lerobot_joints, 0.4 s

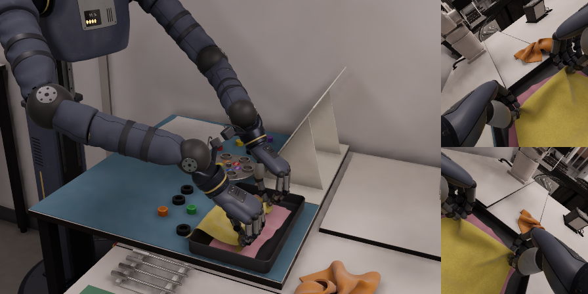R joints 51 22 -61 53 58 -40 8, 682 -143 47, -5 13 -99, 95 32 0, 0, tips 17 41 122, 21 65 125, 4 47 126, -12 51 122, -28 53 109. L joints 46 9 -62 60 18 -54 59, 651 18 45, 0 -14 -99, -100 -5 0, 0, tips 16 -41 122, 20 -56 124, 4 -55 124, -13 -53 122, -28 -54 109. Torso joints 769. Base. Camera 1140 -940 670, -50 76 -41, 83 56 2
{"right_j1.pos": 50.9, "right_j2.pos": 21.7, "right_j3.pos": -61.2, "right_j4.pos": 52.6, "right_j5.pos": 57.6, "right_j6.pos": -39.6, "right_j7.pos": 7.9, "right_grip.pos": 0, "right_thumb_x.pos": 17.1, "right_thumb_y.pos": 40.9, "right_thumb_z.pos": 122.4, "right_index_x.pos": 20.9, "right_index_y.pos": 65.4, "right_index_z.pos": 124.5, "right_middle_x.pos": 4.0, "right_middle_y.pos": 47.3, "right_middle_z.pos": 125.8, "right_ring_x.pos": -12.5, "right_ring_y.pos": 50.8, "right_ring_z.pos": 121.8, "right_little_x.pos": -27.6, "right_little_y.pos": 52.6, "right_little_z.pos": 108.8, "left_j1.pos": 46.4, "left_j2.pos": 8.5, "left_j3.pos": -61.9, "left_j4.pos": 60.4, "left_j5.pos": 17.8, "left_j6.pos": -54.3, "left_j7.pos": 58.9, "left_grip.pos": 0, "left_thumb_x.pos": 15.8, "left_thumb_y.pos": -41.4, "left_thumb_z.pos": 122.1, "left_index_x.pos": 20.4, "left_index_y.pos": -55.5, "left_index_z.pos": 124.1, "left_middle_x.pos": 3.8, "left_middle_y.pos": -55.0, "left_middle_z.pos": 123.9, "left_ring_x.pos": -12.6, "left_ring_y.pos": -52.8, "left_ring_z.pos": 121.7, "left_little_x.pos": -27.8, "left_little_y.pos": -54.2, "left_little_z.pos": 109.4, "t1.pos": 769.4, "forward.pos": 0.0, "left.pos": 0.0, "turn_left.pos": 0.0}

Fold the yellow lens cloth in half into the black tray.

{"right_j1.pos": 52.6, "right_j2.pos": 18.3, "right_j3.pos": -60.5, "right_j4.pos": 45.4, "right_j5.pos": 60.5, "right_j6.pos": -38.6, "right_j7.pos": 2.9, "right_grip.pos": 0, "right_thumb_x.pos": 15.7, "right_thumb_y.pos": 44.6, "right_thumb_z.pos": 121.1, "right_index_x.pos": 21.0, "right_index_y.pos": 65.8, "right_index_z.pos": 123.8, "right_middle_x.pos": 4.4, "right_middle_y.pos": 43.5, "right_middle_z.pos": 123.8, "right_ring_x.pos": -12.5, "right_ring_y.pos": 50.7, "right_ring_z.pos": 121.8, "right_little_x.pos": -27.5, "right_little_y.pos": 52.6, "right_little_z.pos": 108.8, "left_j1.pos": 48.0, "left_j2.pos": 6.8, "left_j3.pos": -61.4, "left_j4.pos": 55.2, "left_j5.pos": 19.1, "left_j6.pos": -51.6, "left_j7.pos": 56.7, "left_grip.pos": 1, "left_thumb_x.pos": 16.2, "left_thumb_y.pos": -44.3, "left_thumb_z.pos": 121.1, "left_index_x.pos": 20.3, "left_index_y.pos": -53.0, "left_index_z.pos": 123.3, "left_middle_x.pos": 3.8, "left_middle_y.pos": -54.8, "left_middle_z.pos": 123.9, "left_ring_x.pos": -12.6, "left_ring_y.pos": -52.7, "left_ring_z.pos": 121.7, "left_little_x.pos": -27.7, "left_little_y.pos": -54.1, "left_little_z.pos": 109.4, "t1.pos": 769.4, "forward.pos": 0.2, "left.pos": 0.0, "turn_left.pos": 0.0}
